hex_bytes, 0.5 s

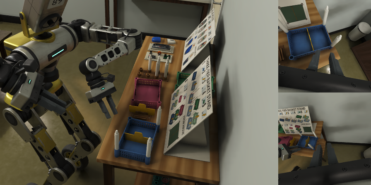R -194 513 599, 76 64 8, 10 0 -99, 15. L -78 764 862, 45 78 -44, -70 0 -72, 26. Base. Camera 920, 3 60 80, 100 -4 0

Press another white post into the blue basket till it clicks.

800800800800800800DD969A2C158093980667CBC9800800800
